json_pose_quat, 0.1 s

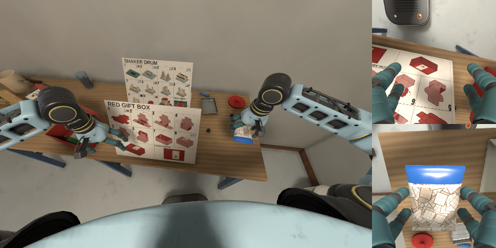R 371 -271 202, 1 0 -100, 24 97 0, 74, tips 19 -44 131, 19 46 131, -19 46 131, -19 -45 131. L 345 267 216, 0 0 -100, 0 100 0, 96, tips 18 56 131, 19 -56 131, -19 -56 131, -19 56 131. Base. Head -5 56. Camera 124 -6 652, 55 -5 -83, -9 -100 0
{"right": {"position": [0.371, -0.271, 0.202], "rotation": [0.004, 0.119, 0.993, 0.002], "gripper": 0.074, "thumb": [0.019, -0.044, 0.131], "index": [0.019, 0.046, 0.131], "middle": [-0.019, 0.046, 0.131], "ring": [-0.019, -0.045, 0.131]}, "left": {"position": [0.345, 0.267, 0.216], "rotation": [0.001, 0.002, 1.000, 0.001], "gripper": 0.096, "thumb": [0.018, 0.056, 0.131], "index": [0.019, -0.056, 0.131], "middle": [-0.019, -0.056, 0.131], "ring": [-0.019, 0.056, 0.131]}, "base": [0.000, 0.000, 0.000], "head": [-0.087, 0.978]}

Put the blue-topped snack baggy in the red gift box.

{"right": {"position": [0.350, -0.269, 0.216], "rotation": [-0.001, 0.005, 1.000, 0.002], "gripper": 0.059, "thumb": [0.019, -0.037, 0.131], "index": [0.019, 0.036, 0.131], "middle": [-0.019, 0.035, 0.131], "ring": [-0.019, -0.037, 0.131]}, "left": {"thumb": [0.019, 0.057, 0.131], "middle": [-0.019, -0.057, 0.131], "ring": [-0.019, 0.057, 0.131]}}
